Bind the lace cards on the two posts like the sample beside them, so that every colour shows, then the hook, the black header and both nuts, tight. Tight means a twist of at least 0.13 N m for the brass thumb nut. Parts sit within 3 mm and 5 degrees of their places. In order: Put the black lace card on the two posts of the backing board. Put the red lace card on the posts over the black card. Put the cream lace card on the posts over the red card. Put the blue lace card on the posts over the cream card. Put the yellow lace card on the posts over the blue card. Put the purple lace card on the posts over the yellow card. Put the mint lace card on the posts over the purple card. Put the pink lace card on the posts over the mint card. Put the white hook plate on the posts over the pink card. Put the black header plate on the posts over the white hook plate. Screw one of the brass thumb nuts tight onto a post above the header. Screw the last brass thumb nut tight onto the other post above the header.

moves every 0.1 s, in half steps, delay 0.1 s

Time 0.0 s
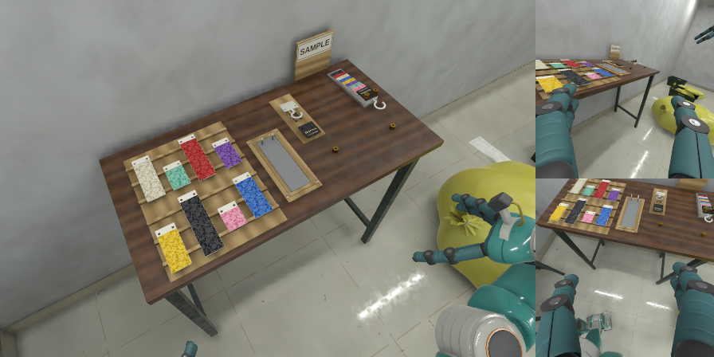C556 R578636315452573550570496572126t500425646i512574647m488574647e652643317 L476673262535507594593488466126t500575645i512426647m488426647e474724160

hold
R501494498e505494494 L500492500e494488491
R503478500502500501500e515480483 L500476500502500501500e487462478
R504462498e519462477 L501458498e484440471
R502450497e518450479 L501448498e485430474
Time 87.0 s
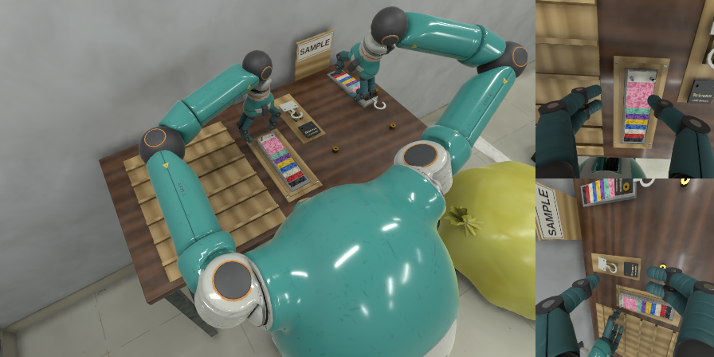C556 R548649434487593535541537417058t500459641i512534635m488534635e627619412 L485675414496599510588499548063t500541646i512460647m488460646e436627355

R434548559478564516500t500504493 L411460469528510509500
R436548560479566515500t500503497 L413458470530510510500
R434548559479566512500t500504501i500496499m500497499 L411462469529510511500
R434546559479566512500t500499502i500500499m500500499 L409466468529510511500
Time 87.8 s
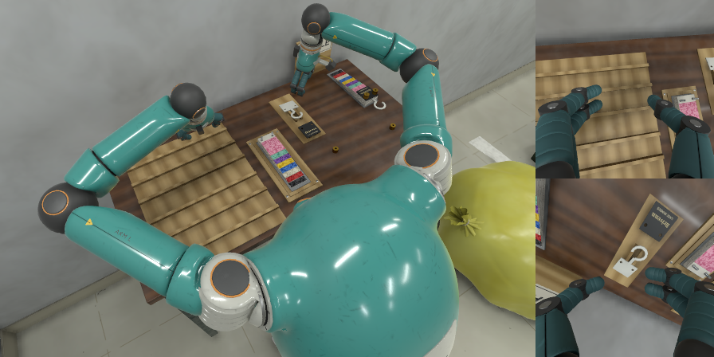C556 R521672459495599512444507418052t500465633i512534634m488534634e591636430 L445660402486582555595495532063t500541646i512460647m488460646e405625314

R455558541484568501500 L411486472529508514500
R471556529484566501500 L420488473529508514500
R487546515488554499500 L439488478525506513500
R496534505491538498500 L457492484517504510500
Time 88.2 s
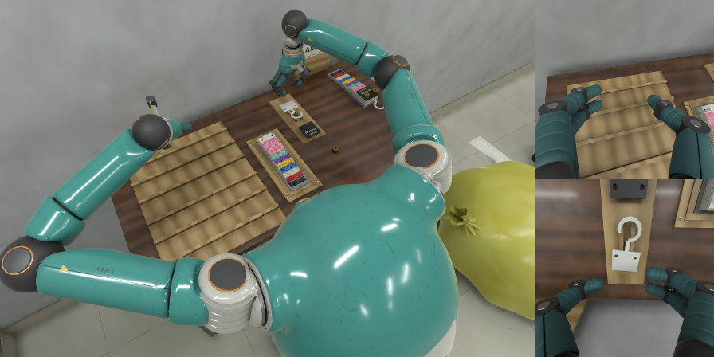C556 R514684466498600501412499452052t500465633i512534634m488534634e579641431 L427657397482567572597499525063t500541646i512460647m488460646e400626291

R502518501496520499500 L478496493509502504500
hold
L500500500
hold
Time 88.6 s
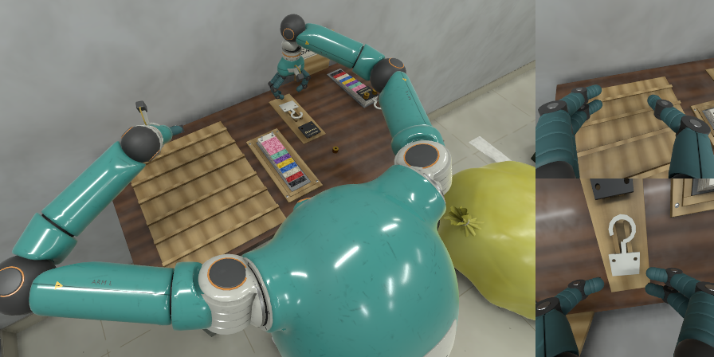C556 R514686466499600499408498460052t500465633i512534634m488534634e579642431 L425656396481564575597500524063t500541646i512460647m488460646e400626287

R500502500
R498518503
R495538506
R496552505
R498556503498500499500
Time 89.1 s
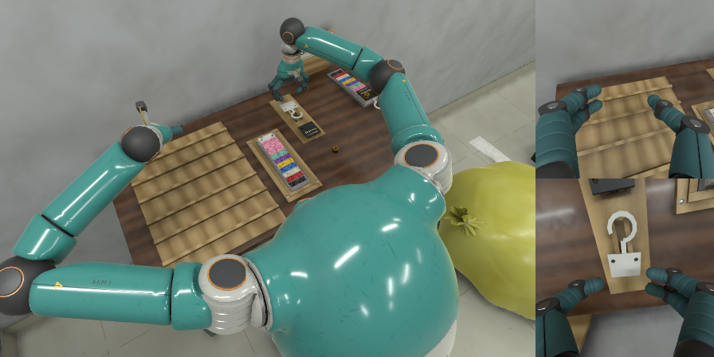C556 R514691467499600499408499460052t500465633i512534634m488534634e578646431 L425656396481564574597500524063t500541646i512460647m488460646e400626287

R498542503483498493500
R498524503467496483500
R497510500472496487500
hold
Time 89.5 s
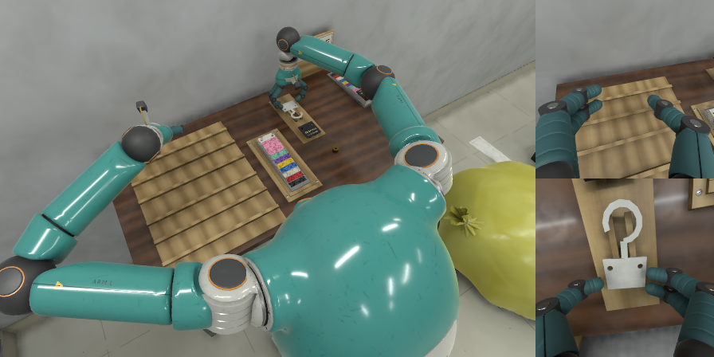C556 R513700467506598484409499459052t500465633i512534634m488534634e567647429 L425656396481564574597500525063t500541646i512460647m488460646e400626287

hold
R502500501500500500500
hold
hold
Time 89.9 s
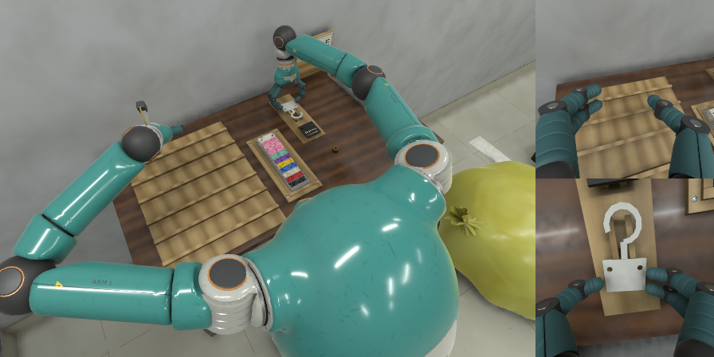C556 R514700467507598481409498458052t500465633i512534634m488534634e566647429 L425656396481564574597500524063t500541646i512460647m488460646e400626287

hold
R501502498
R501504498
R501506498
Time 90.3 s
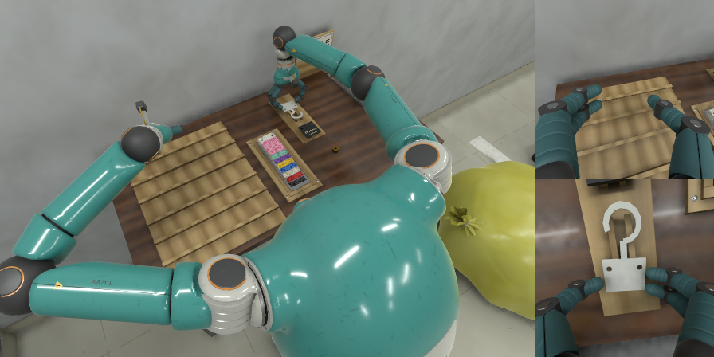C556 R514700467507598481409499458052t500465633i512534634m488534634e566647429 L425656396481564574597500524063t500541646i512460647m488460646e400626287

R501506498
R501506498
R500506500
R500506500
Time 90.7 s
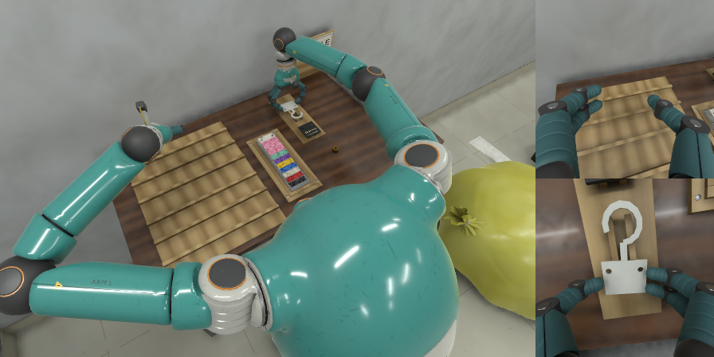C556 R514701466507598481409498458053t500465633i512535634m488534634e567648429 L425656396481564574597500524063t500541646i512460647m488460646e400626287

R500500500
Rm500501501
hold
hold
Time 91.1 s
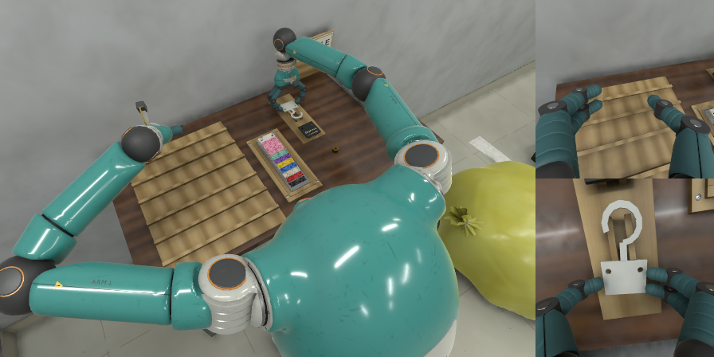C556 R514701466507598481409498458053t500464633i512535634m488534634e567648429 L425656396481564574597500524063t500541646i512460647m488460646e400626287

Rm500501501
hold
Rt500504497i500495497m500496497
Rt500505497m500495497
R500502500t500503498i500495497
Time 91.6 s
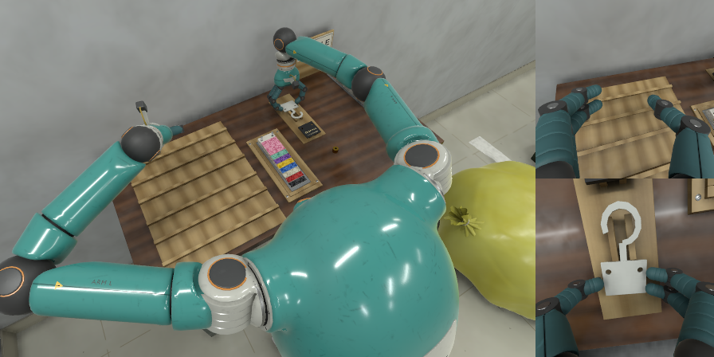C556 R514701466507598481409498458049t500466631i512532632m488533632e567648429 L425656396481564574597500524063t500541646i512460647m488460646e400626287

Rt500500501i500500501m500500501
Rt500502501i500499501m500499501
R500504500
R500504500t500503499i500498499m500498499
hold
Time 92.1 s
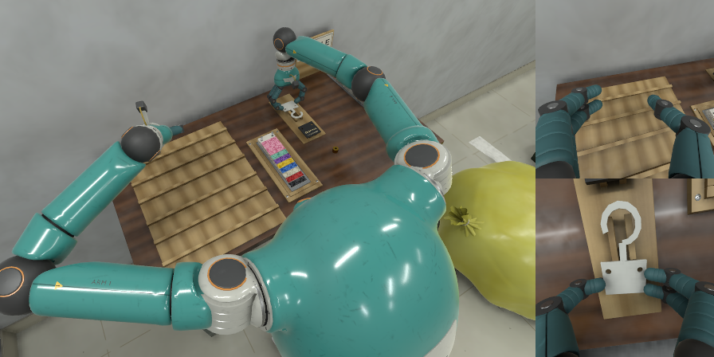C556 R514701466507598481409499458048t500467631i512532631m488532632e567648429 L425656396481564574597500524063t500541646i512460647m488460646e400626287

hold
R500502500
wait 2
R499494502
R499486502
R498482503
R498482503
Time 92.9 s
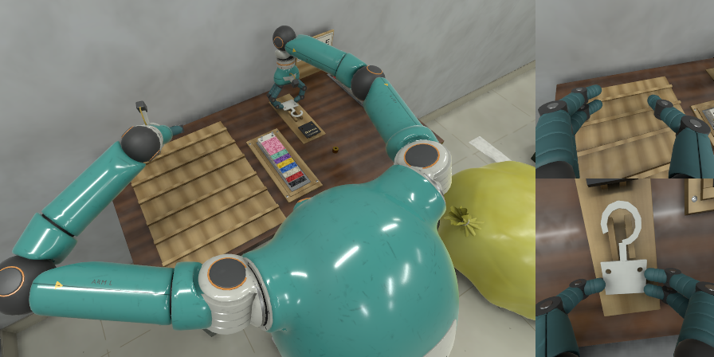C556 R514699467507598481409499458048t500467631i512532631m488532632e566647429 L425656396481564574597500524063t500541646i512460647m488460646e400626287

R499478502
R500474500
R500464500
R500454497500496500500e502464501
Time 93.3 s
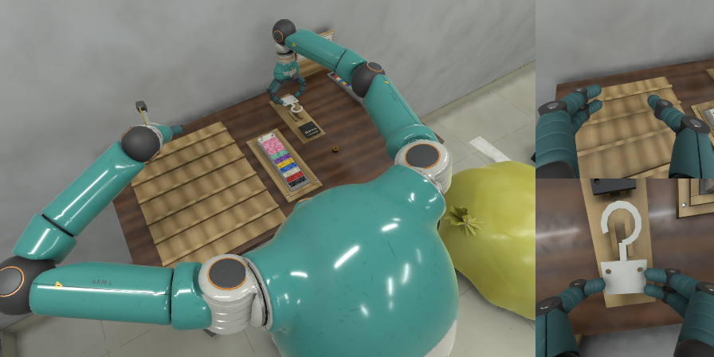C556 R513693467507598481409498458048t500467631i512532631m488532632e565644430 L425656396481564574597500524063t500541646i512460647m488460646e400626287

R497446490500480503500e509452502
R495448479500460507500e516452502
R491466461498436513500e528466503
R488484446498418516500
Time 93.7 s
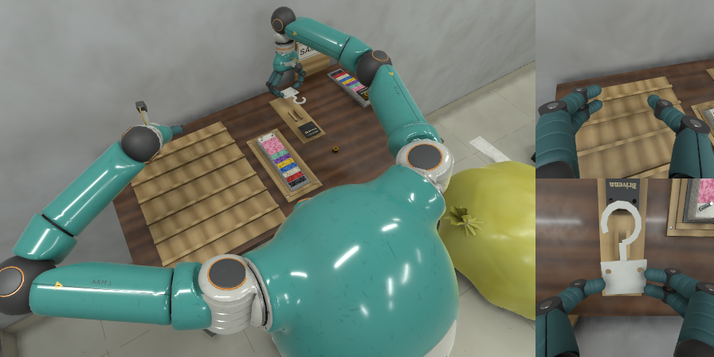C556 R512682462507598483425494434048t500467631i512532631m488532632e569634430 L425656396481564575597500524063t500541646i512460647m488460646e400626287

R488496439498408516500
R485498439498406516500
R485500439499408514500
R485500439499408514500
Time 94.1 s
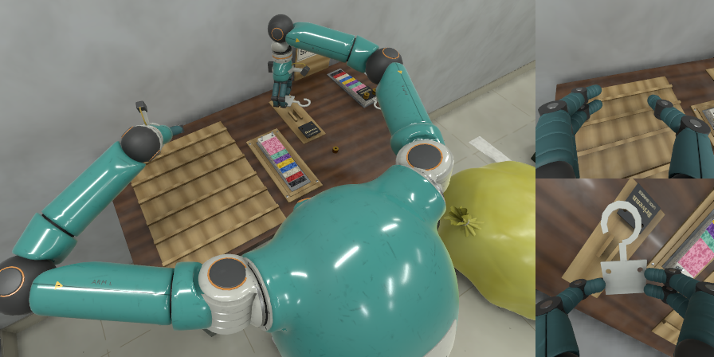C556 R508682449505599488486489402048t500467631i512532631m488532632e575635431 L425656396481564574597500524063t500541646i512460647m488460646e400626287

R486500438499406512500
R486500438500406510500
R485500439500406510500
R487502441498406509500
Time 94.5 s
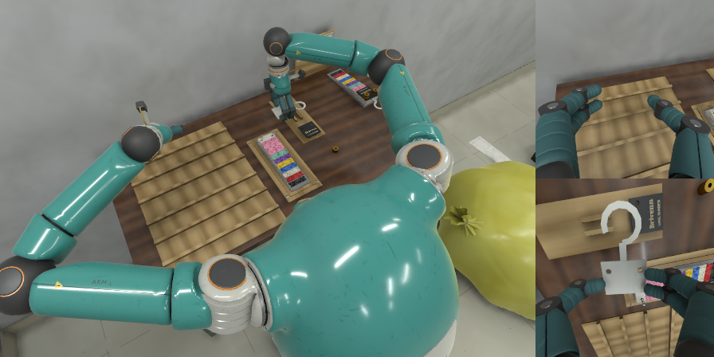C556 R505682436504600492555491417048t500467631i512532631m488532632e576636431 L425656396481564574597500524063t500541646i512460647m488460646e400626287

R487500441500406507500
R485500439501406508500
R485502439501406506500
R486506442501406506500
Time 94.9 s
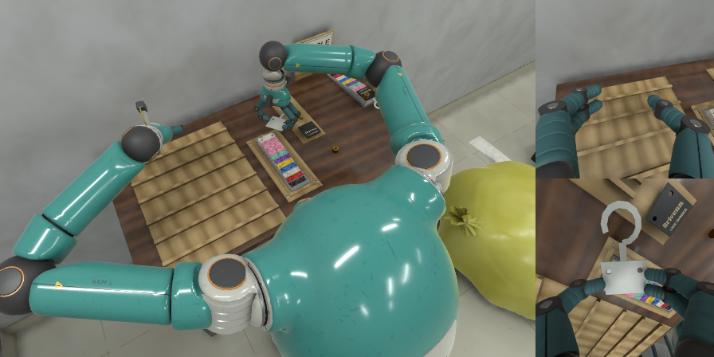C556 R502682423503600496596496473048t500467631i512532631m488532632e573637431 L425656396481564574597500524063t500541646i512460647m488460646e400626287

R490512456502406504500
R494520471502410504500
R497520488500426503500
R500514497502446501500
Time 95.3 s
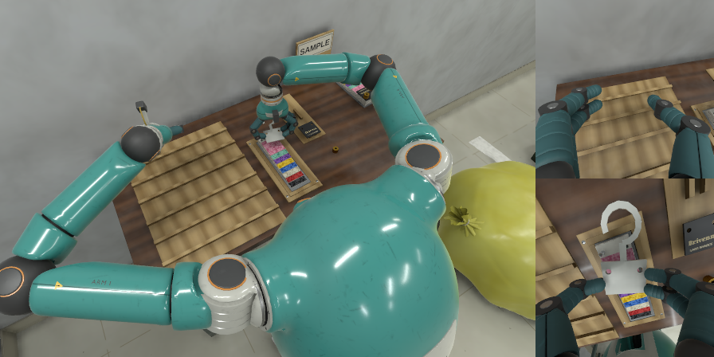C556 R500685416502600500593499537048t500467631i512532631m488532632e571640430 L425656396481564574597500524063t500541646i512460647m488460646e400626287

R500508500502472501500
R500502500500492500500
R500500500e500492500
R500500500500500500500
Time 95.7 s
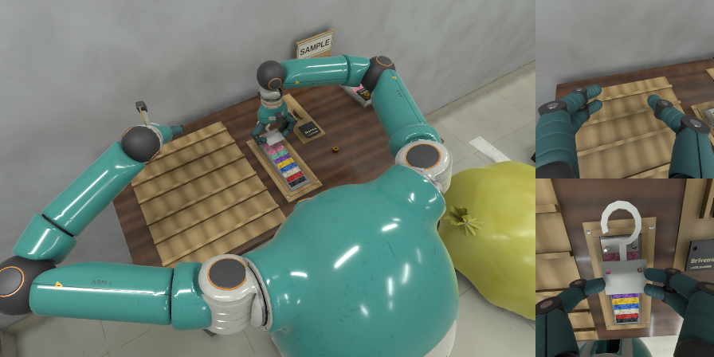C556 R500686416501600501588498548048t500467631i512532631m488532632e571640430 L425656396481564574597500524063t500541646i512460647m488460646e400626287

hold
R499500502
R492504511500500500500
R483508520500498500500
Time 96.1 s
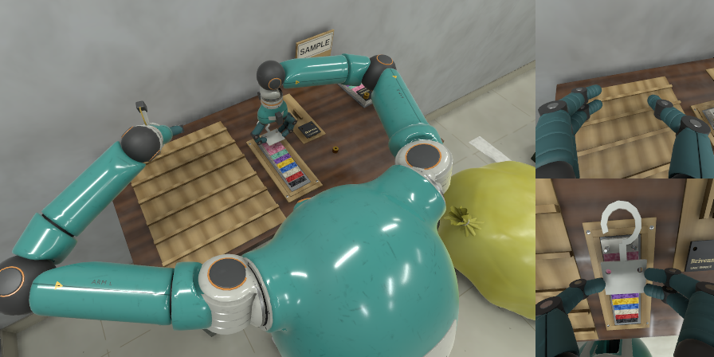C556 R499687417501600501587498549048t500467631i512532631m488532632e571640430 L425656396481564574597500524063t500541646i512460647m488460646e400626287

R482508521500496500500
R484508518
R492508511
R498510503
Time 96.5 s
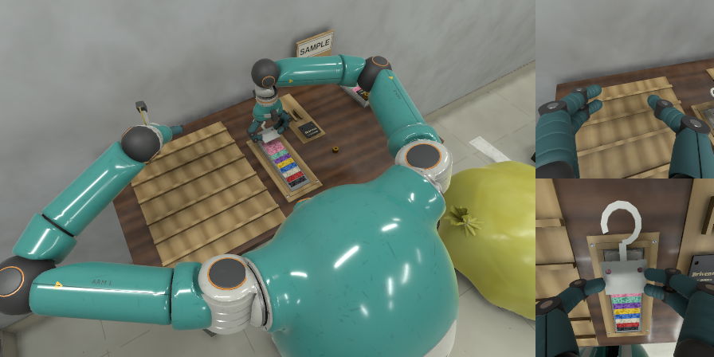C556 R496689421501600501587498550048t500467631i512532631m488532632e568641430 L425656396481564574597500525063t500541646i512460647m488460646e400626287

R500512500
R500514500
R500516500
R500518500
